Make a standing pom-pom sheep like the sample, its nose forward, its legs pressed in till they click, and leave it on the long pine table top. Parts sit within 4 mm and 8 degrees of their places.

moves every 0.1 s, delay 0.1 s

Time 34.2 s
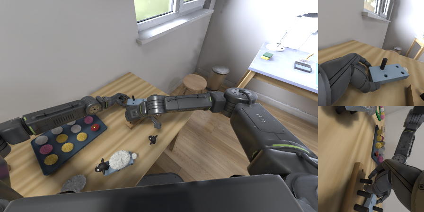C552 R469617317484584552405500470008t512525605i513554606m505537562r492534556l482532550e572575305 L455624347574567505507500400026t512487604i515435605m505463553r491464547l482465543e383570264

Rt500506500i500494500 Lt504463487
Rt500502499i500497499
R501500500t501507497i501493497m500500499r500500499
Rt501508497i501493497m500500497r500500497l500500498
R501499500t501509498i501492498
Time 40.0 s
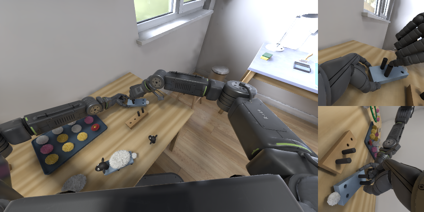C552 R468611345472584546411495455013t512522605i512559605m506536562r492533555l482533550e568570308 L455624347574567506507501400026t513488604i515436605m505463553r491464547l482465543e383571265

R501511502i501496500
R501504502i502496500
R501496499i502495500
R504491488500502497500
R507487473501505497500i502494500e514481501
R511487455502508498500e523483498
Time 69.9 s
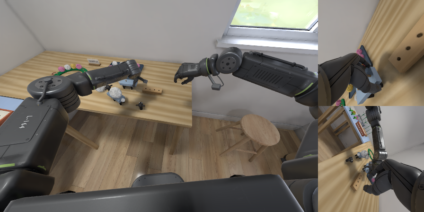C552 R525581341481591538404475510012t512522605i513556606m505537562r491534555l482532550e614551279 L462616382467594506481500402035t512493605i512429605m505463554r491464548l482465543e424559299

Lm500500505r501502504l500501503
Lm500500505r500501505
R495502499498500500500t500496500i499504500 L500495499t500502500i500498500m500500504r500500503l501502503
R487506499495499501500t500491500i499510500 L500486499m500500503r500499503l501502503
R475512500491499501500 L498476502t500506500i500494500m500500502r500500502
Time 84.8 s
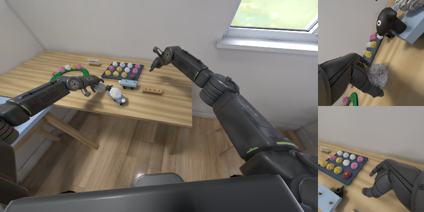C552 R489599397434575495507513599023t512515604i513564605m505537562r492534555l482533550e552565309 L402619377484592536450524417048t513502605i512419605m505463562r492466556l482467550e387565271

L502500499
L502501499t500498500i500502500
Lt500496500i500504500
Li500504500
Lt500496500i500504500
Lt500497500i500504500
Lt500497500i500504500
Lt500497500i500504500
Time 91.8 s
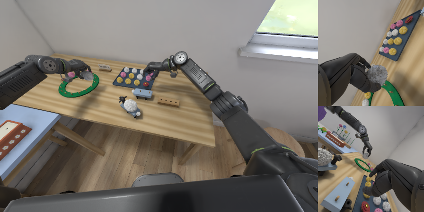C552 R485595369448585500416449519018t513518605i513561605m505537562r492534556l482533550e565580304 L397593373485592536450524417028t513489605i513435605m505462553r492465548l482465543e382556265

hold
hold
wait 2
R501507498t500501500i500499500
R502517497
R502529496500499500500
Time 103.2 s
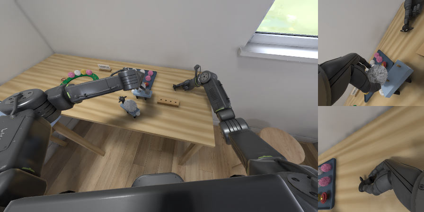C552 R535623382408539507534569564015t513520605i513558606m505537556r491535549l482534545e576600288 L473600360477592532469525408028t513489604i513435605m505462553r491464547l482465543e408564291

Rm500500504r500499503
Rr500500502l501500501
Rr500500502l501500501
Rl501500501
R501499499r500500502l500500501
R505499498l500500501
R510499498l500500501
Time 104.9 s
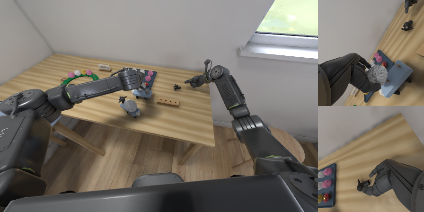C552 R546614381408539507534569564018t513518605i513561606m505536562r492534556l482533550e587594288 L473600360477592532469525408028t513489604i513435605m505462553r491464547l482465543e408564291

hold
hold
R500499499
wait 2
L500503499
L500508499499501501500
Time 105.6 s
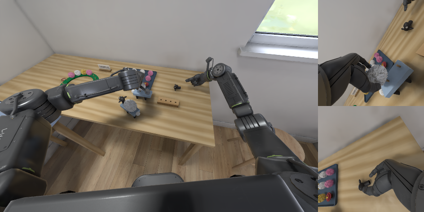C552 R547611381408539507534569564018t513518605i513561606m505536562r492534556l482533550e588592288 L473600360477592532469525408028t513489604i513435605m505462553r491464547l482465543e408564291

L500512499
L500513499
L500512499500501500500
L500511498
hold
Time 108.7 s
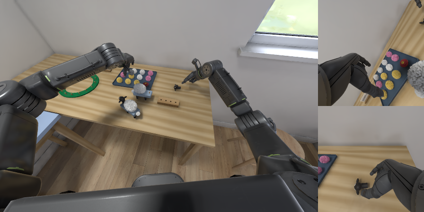C552 R542611381435576504539529587030t512510605i513568606m505536562r492534556l482533550e589590289 L459584375477591534460524411049t512503605i512419606m505464562r492466556l482467550e403555289

R485497496517485472500 L494494504
R485497496517486472500
R485498496517486472500
R485498496517486472500
R485499496517485472500
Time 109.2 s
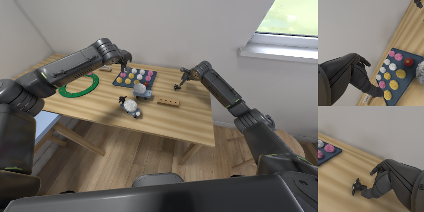C552 R537611380466593514526495597030t512510605i513568606m505536562r492534556l482533550e589589290 L457582377477591535459524412049t512503605i512419606m505464562r492466556l482467550e403554289

R485499496517485472500e498497503
R485500496517485472500
R486500496516486473500
R487501496515487474500
R489502496513489478500
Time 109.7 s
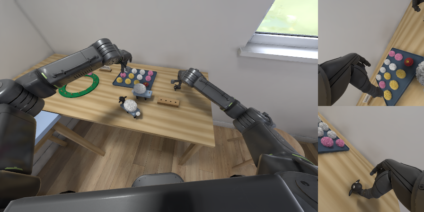C552 R533612380498595531499469595030t512510605i513568606m505536562r492534556l482533550e588589291 L457582377477591535459524412049t512503605i512419606m505464562r492466556l482467550e403554289

R491504496511491482500
R494507497508493488500
R496509498505496492500
R498507498
R499504499501499498500
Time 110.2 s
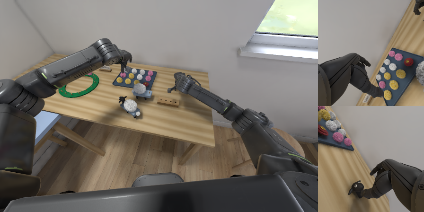C552 R530614379513589543482459590030t512510605i513568606m505536562r492534556l482533550e587590291 L457582377477591535459524412049t512503605i512419606m505464562r492466556l482467550e403554289

hold
L500499499
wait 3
R500507500
R501515500
R501519501499499500500
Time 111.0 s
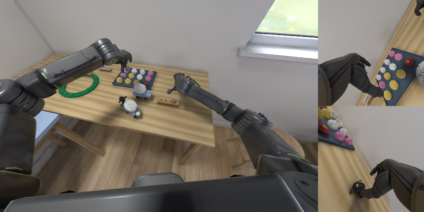C552 R530615379514589544481459589030t512510605i513568606m505536562r492534556l482533550e587591290 L457582377477591535459524412049t512503605i512419606m505464562r492466556l482467550e403554289

R501519501
R501516501
R501514501500500500500
hold
hold
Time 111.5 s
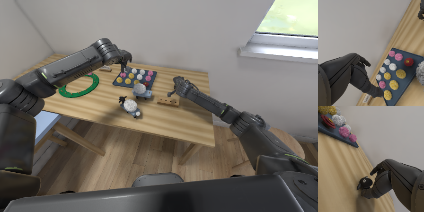C552 R530622380514589543480460589030t512510605i513568606m505536562r492534556l482533550e586593289 L457582377477591535459524412049t512503605i512419606m505464562r492466556l482467550e403554289

hold
Rt500503500i500497500
Rt500505500i500495500
hold
Rt500505500i500494500
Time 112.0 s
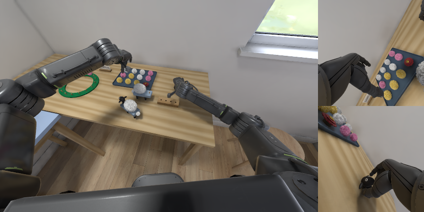C552 R530623380514589543481460589025t513513605i513565606m505536562r492534556l482533550e585593289 L457582377477591535459524412049t512503605i512419606m505464562r492466556l482467550e403554289

Rt500505500i500494500
Rt500505500i500494500
Rt500506500i500494500
R500500499t500506500i500493500
Rt500506500i500495500
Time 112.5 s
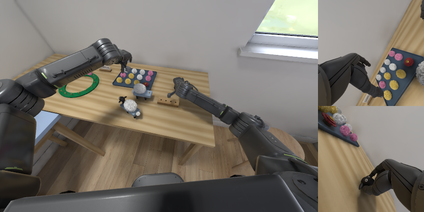C552 R530623380514589543481460589013t513521605i513557606m505536562r492534556l482533550e585593289 L457582377477591535459524412049t512503605i512419606m505464562r492466556l482467550e403554289

Rt500503499i500496499
Rt500507498i501491498m500500499r500500498l500500499
Rt501508497i502490497m500500497l500500498
R500498499r500500497
R500491499m500500497l500500498e502494504
R500482499m500500497r500500498l501500498
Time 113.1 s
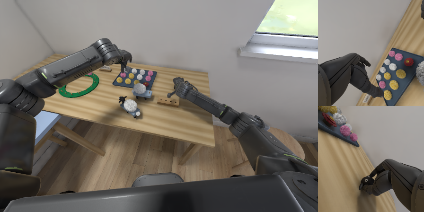C552 R530623380514589543481460589011t513522604i513555606m506536560r492534554l482533548e585593289 L457582377477591535459524412049t512503605i512419606m505464562r492466556l482467550e403554289

R499473498500500502500r500500498
R497469497500500504500m500500497r500500498l500500498
R492472493500499510500
R487477491499499515500r500500498
R483482488499499520500
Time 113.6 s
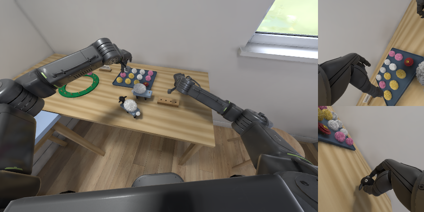C552 R529614379509590543483459589011t513522604i513554606m506537555r492534551l482533545e588590290 L457582377477591535459524412049t512503605i512419606m505464562r492466556l482467550e403554289

R480485487499498523500m500501499r500501498l500501499
R479488485499498525500
R479488485499498526500
R479489485499498526500e501510491
R478489485499498526500e500510491
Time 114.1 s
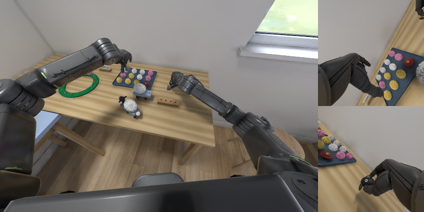C552 R520608374480589542494456590012t513522604i513554606m506537554r492535549l482534544e589594287 L457582377477591535459524412049t512503605i512419606m505464562r492466556l482467550e403554289

R478489485499498525500
R478489485499498525500
R478489485499498525500
R478490486499499526500
R478490486499499526500
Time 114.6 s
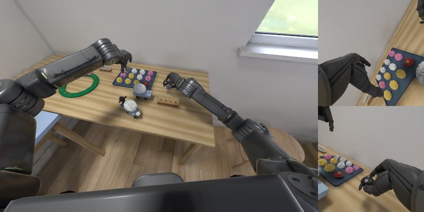C552 R512605370453579540505457590012t513522604i513554606m506537554r492535549l482534544e588598284 L457582377477591535459524412049t512503605i512419606m505464562r492466556l482467550e403554289

R478491485499498526500
R478491485499498525500
R477491485499498525500
R477490486499498525500
R477491485499498526500
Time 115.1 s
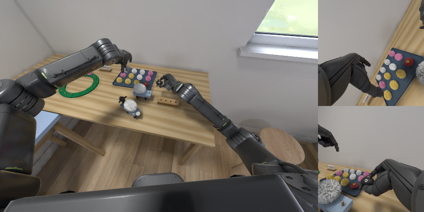C552 R501600364427557537518463591012t513522604i513554606m506537554r492535549l482534544e582608277 L457582377477591535459524412049t512503605i512419606m505464562r492466556l482467550e403554289

R477492485499498526500e476523482
R478494485499499525500e474523480
R480500487499499523500
R483506489499499519500t502509499r500501499
R489512492500499513500
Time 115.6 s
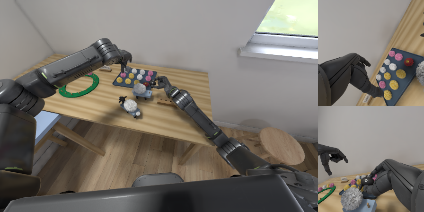C552 R493597359412533535526471592012t513522604i513554606m506537554r492535549l482534544e574615271 L457582377477591535459524412049t512503605i512419606m505464562r492466556l482467550e403554289

R494514495
hold
R499506499
R500502499
hold
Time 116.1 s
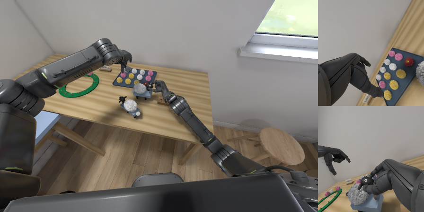C552 R490601357409523534528475592012t514522605i513554606m506537554r492536548l482534544e570619266 L457582377477591535459524412049t512503605i512419606m505464562r492466556l482467550e403554289

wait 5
R501499499
hold
hold
R502504500498500500500
R503509501497500499500
R503512501497500499500
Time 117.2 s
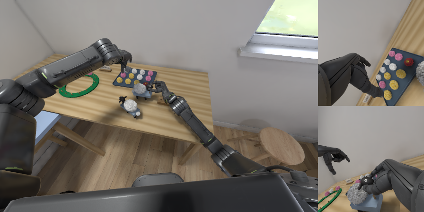C552 R490602357409523534528476593012t514522605i513554606m506537554r492536548l482534544e570619266 L457582377477591535459524412049t512503605i512419606m505464562r492466556l482467550e403554289

R502513500
R501513499
R500511499
R500507499
hold
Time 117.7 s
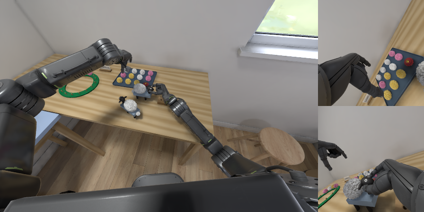C552 R490607358409524533528477593012t514522605i513554606m506537554r492536548l482534544e570619265 L457582377477591535459524412049t512503605i512419606m505464562r492466556l482467550e403554289

hold
hold
hold
Rt500504499i500496499
Rt501500500i500499500
Rt500499500i500501500
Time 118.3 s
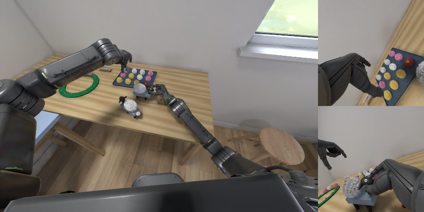C552 R490608358409525533528477593013t514521605i513555606m506537554r492536548l482534544e570620265 L457582377477591535459524412049t512503605i512419606m505464562r492466556l482467550e403554289

Rt500499500i500502500
Rt500498500i500502500
Rt500497500i500503500
Rt499493500i500508500m500499503r500499502l500500501
Rt499492500i500509500m500500505r500499504
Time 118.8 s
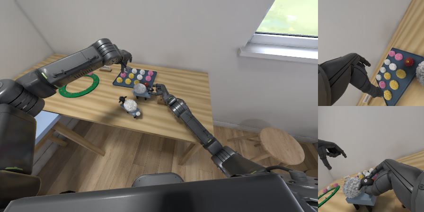C552 R490608358409525533528477593017t514518605i513558606m506537554r492536548l482534544e570620265 L457582377477591535459524412049t512503605i512419606m505464562r492466556l482467550e403554289

Rt499495499m500499506r500499503l500499504
Rm500500505
Rr500500502l501499503
Rl501500502
R504498498
R510496496r500500502l500500501
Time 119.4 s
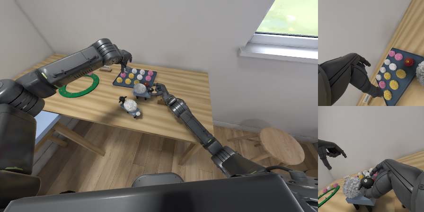C552 R490608358409525533528477593027t513512604i513567606m506537562r492534553l482533549e570620265 L457582377477591535459524412049t512503605i512419606m505464562r492466556l482467550e403554289

R516494493
R520492492
R523488492r500500501
R526483493
R531475494
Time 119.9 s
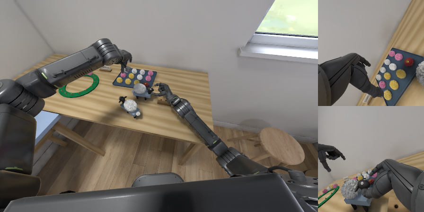C552 R497605356409525534528477593027t513512604i513567606m506537562r492534555l482533550e577618263 L457582377477591535459524412049t512503605i512419606m505464562r492466556l482467550e403554289

R538466494
R545458494e549472505
R549454494e553465505
R547455494e551463503
R542459495e544464501
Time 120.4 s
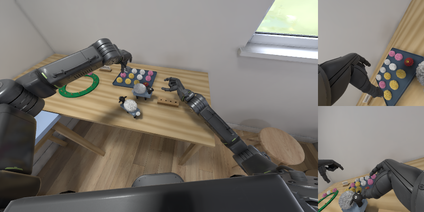C552 R511593354409525534528477593027t513512604i513567606m506537562r492534555l482533550e591611263 L457582377477591535459524412049t512503605i512419606m505464562r492466556l482467550e403554289

R533467496e534470500
R524476497e525477499
R515485497
R508491498
hold
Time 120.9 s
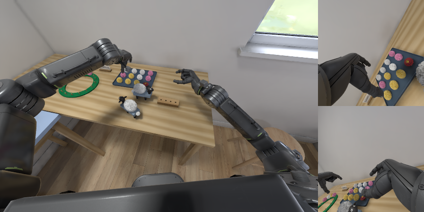C552 R524581352409525533528477593027t513512604i513567606m506537562r492534555l482533550e605599263 L457582378477591535459524412049t512503605i512419606m505464562r492466556l482467550e403554289

hold
hold
hold
hold
hold
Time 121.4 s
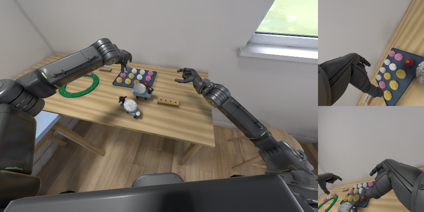C552 R524580352409524533528477593027t513512604i513567606m506537562r492534555l482533550e605599263 L457582377477591535459524412049t512503605i512419606m505464562r492466556l482467550e403554289

hold
hold
hold
hold
hold
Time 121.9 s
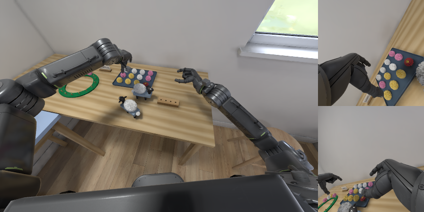C552 R524580352409524533528477593027t513512604i513567606m506537562r492534555l482533550e605599263 L457582377477591535459524412049t512503605i512419606m505464562r492466556l482467550e403554289

done
